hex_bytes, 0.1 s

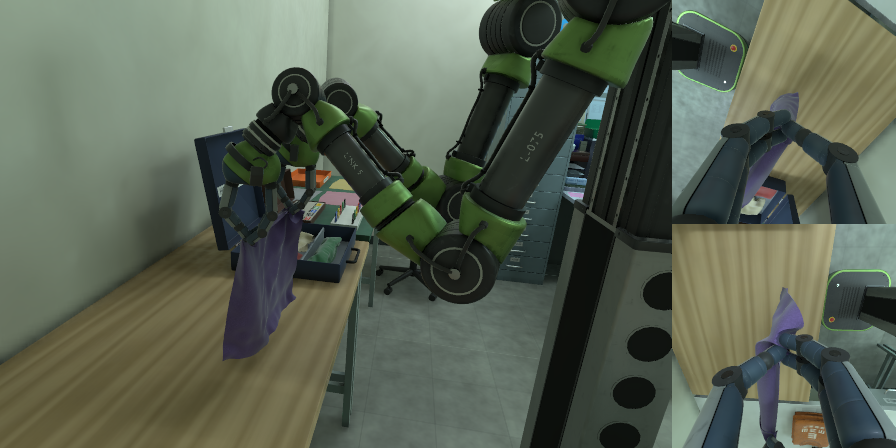R -80 242 853, -6 100 0, 100 6 -7, 0, tips 0 -6 144, 12 3 146, -12 3 146. L -132 240 663, -3 100 0, -98 -3 -18, 0, tips 0 6 143, 12 -1 146, -12 -2 145. Base. Camera 1356, 1 31 95, 100 -5 0

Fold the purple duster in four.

82C7FD7D080680180CFFF8008008008008008008008008007E97D27CC7F07F885EFFF800800800800800800800800800800800800
